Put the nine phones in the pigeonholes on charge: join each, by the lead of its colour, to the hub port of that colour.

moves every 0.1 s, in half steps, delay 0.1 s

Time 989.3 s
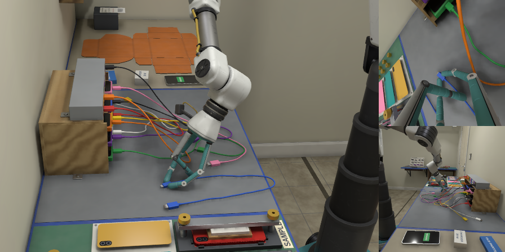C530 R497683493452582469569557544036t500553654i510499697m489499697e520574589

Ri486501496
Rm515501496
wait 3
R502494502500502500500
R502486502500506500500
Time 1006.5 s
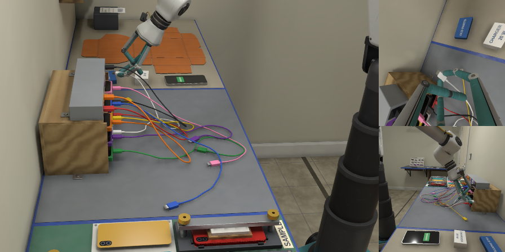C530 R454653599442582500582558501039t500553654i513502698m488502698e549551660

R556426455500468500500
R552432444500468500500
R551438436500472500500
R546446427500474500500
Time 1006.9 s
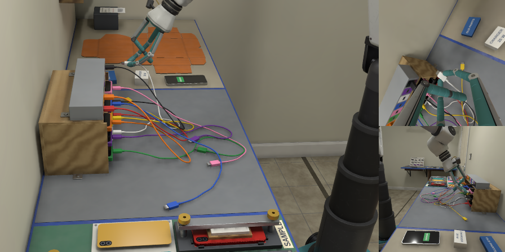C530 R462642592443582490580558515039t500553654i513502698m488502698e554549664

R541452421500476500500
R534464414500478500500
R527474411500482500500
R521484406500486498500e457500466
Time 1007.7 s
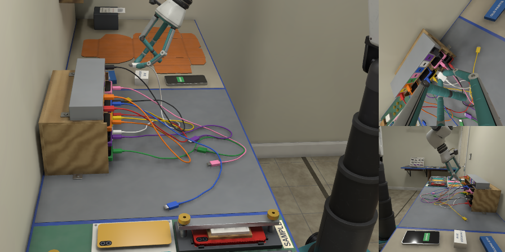C530 R469635565446582480577557528039t500553654i513502698m488502698e544548655

R460518445500522498500
R452518465501524496500
R451514481503522495500
R459510494505516493500
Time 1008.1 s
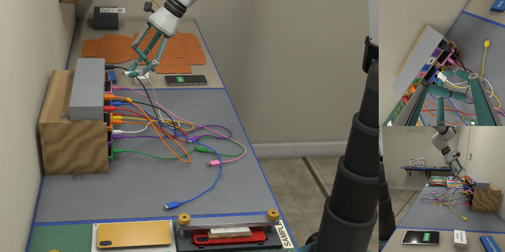C530 R464638558446583485580556522039t500553654i513502698m488502698e536549647

R466506501505510493500
R476502503
R484500502503504495500
R492498501502502498500
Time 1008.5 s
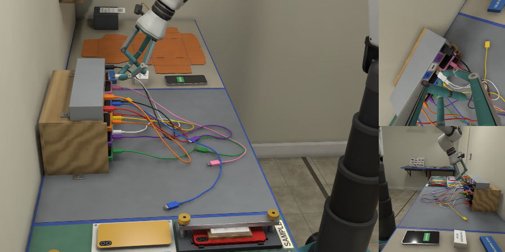C530 R458640558448585491583553518039t500553654i513502698m488502698e532550641

R498498498
hold
hold
hold
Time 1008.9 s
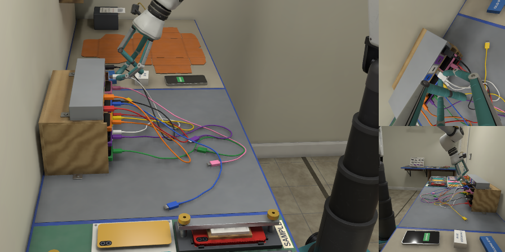C530 R457640558449585492584552517039t500553654i513502698m488502698e532550640

R500496498500502498500
R495494497501502494500
R493492495
R493494495
R492496497500502498500
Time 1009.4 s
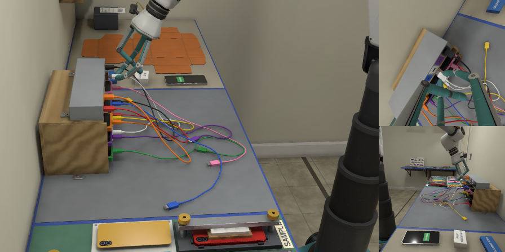C530 R456640558451587492585550517039t500553654i513502698m488502698e531550639

R493496497
R493496497
R495496497
R496496499
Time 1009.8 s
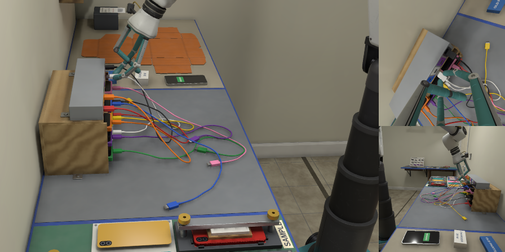C530 R455639558451587492586549516039t500553654i513502698m488502698e530550638

R498498498
R496498499
R496498499
R493496497
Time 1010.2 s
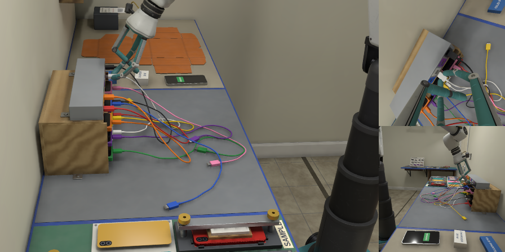C530 R454640558451587492586549516039t500553654i513503698m488503698e530550638

R492496497
R490494497
R490494497
hold
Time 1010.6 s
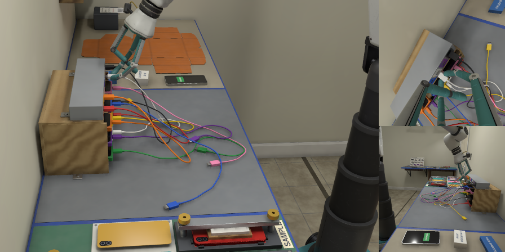C530 R452639557452587493586549516040t500553654i513505698m488505698e530550637

hold
hold
hold
R496496499
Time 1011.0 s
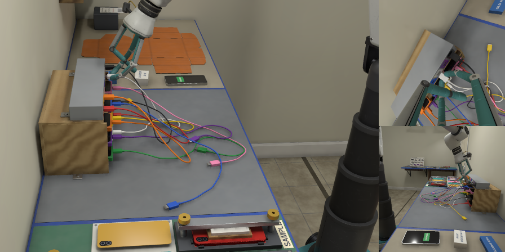C530 R452639557452587493586549516041t500553654i513506698m488507698e529550637

R493494497
R492494497
R490494497
R488494498
R486494498
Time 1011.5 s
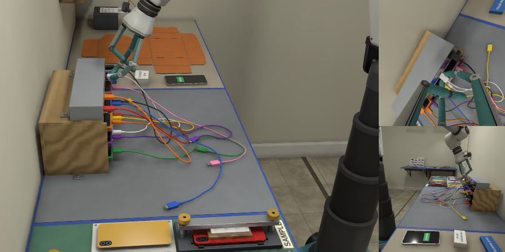C530 R452639557452587493586549516041t500553654i513507699m488507698e529550637

R488496498
hold
hold
hold
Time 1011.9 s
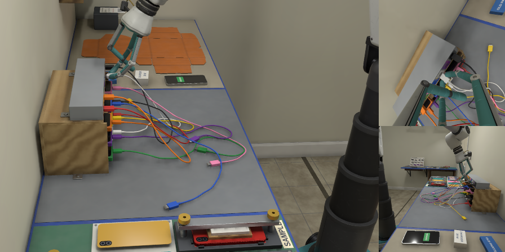C530 R451638557452587493586549516042t500553654i512509699m488509699e529550636

hold
R492500497
hold
R490500497
R488500498
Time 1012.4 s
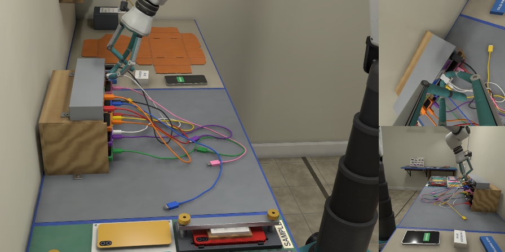C530 R450638557452587493586549516043t500553654i512510699m488509699e529550636

hold
hold
hold
hold
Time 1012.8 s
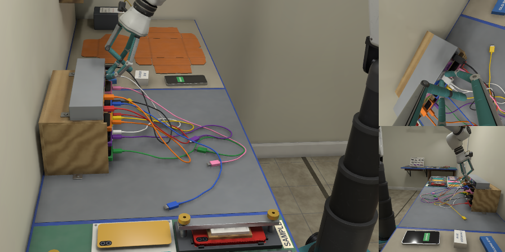C530 R449638557452587492586549516041t500553654i513508699m488507698e529550636

Ri505503500m495503500
R498498498i509505500m492505500
Ri511506500m489506500
Ri505503500m495503500
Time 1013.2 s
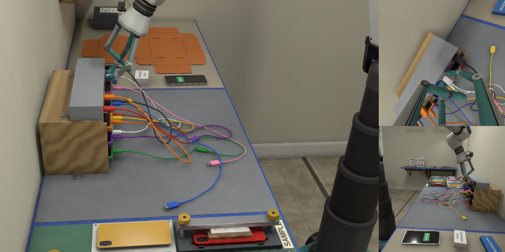C530 R448638557451587492586549516051t500553654i519511698m482511698e529550636

Ri498499501m501499501
Ri495497501m504497501
Rm504498501
Rm502499500
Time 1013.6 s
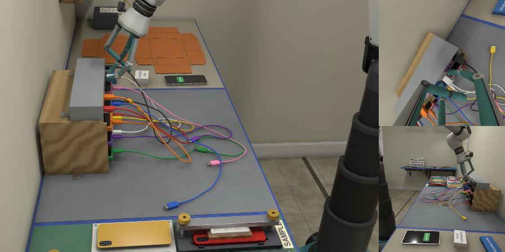C530 R448638557451587492586549516050t500553654i518511699m482510700e529550635

Ri499499500
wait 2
R504492499
R504488499
R510484501
R521486503500500502500e505492509
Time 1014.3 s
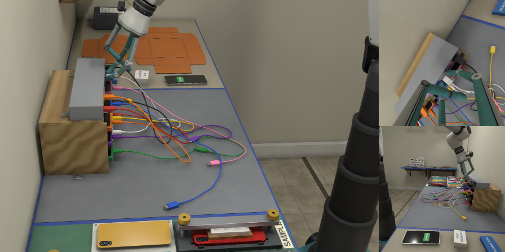C530 R449637557451587492586549516049t500553654i517510699m483510699e529550636

R537496505498502514500
R550506507494502525500
R552514507493504533500
R543518506490504532500
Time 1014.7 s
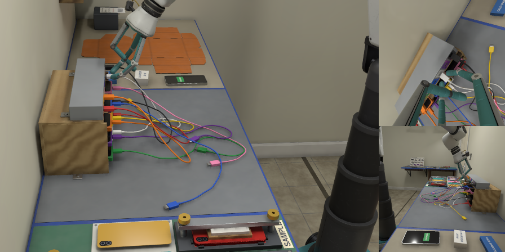C530 R453637558445583492582556515049t500553654i517510699m483510699e530549639

R531518502493502523500
R516516498
hold
hold
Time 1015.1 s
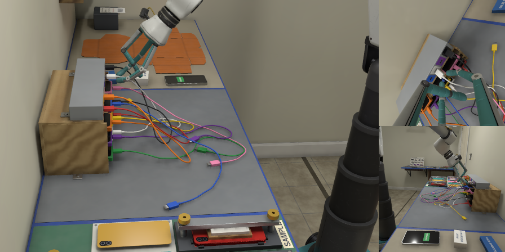C530 R456640558435576490575566512049t500553654i517510699m483510699e533551642

hold
hold
Ri488493500m510494500
Rm512493500
hold
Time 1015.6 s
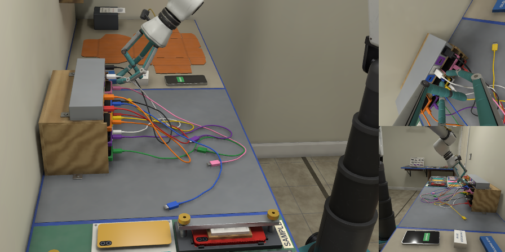C530 R456640558435575490574566512040t500553654i511506700m488507700e533551642

Ri494495499m506496499
Ri492494498m508495499
Ri490492497m509494498
Ri489491496m510493497
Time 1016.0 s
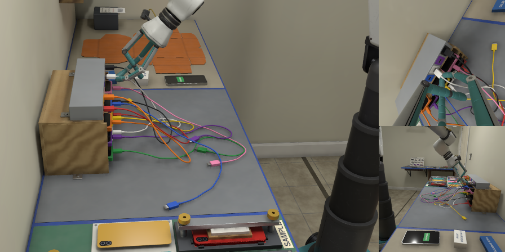C530 R457640558435576490575566512034t500553654i507505701m493505700e533551642

Ri488491494m511492495
Ri488492493m512493493
hold
hold
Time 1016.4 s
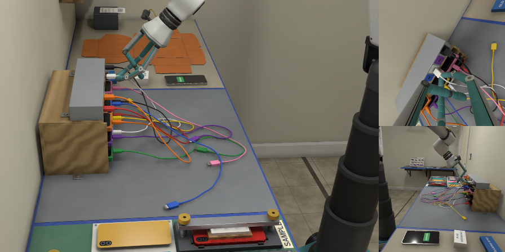C530 R457641558435576490575565512031t500553654i506502699m494501700e533551643

hold
R498494498502502498500
R496492499501502492500
R494488499502502488500
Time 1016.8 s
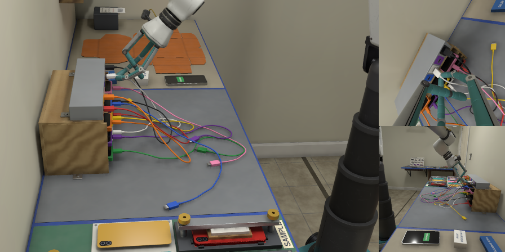C530 R457641558436577490576564512030t500553654i506501699m494501699e533551642

R494488499502502486500
R492488497
R490490497
R487492496i499504502m501504502
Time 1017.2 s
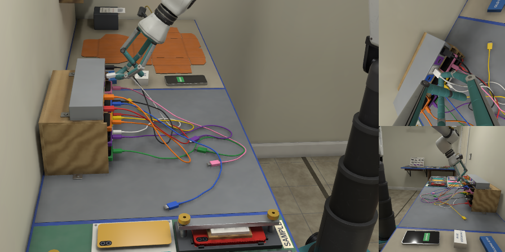C530 R457640558441580492580559511030t500553654i506501699m494501699e532551641

R485492496i499506502m502505502
R485494496i499504502m503503502
R485494496i497497500m504496500
R485492496i495489497m505488497
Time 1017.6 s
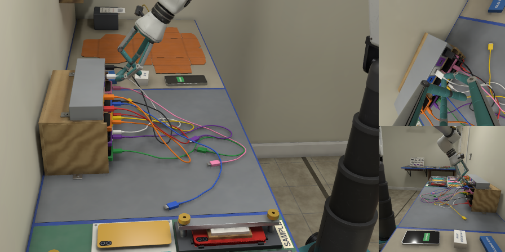C530 R455639558442581492580559511040t500553654i507511702m494511702e532551641

R485492496i493482494m505480494
R485492496
Ri498492498m500492498
Ri496493497m501492497
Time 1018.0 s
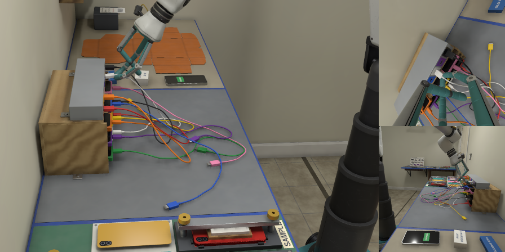C530 R455639558442581492580558512035t500553654i507506700m494507700e532551640

Ri495490496m502488497
Ri493485495m503483496
Ri493481495m504479496
Ri492478495m506476496
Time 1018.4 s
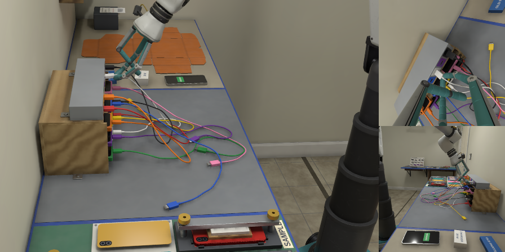C530 R455639558442581492581558512034t500553654i506505699m493506699e532551640

R493492497
R496492499
R496494499
R498494498
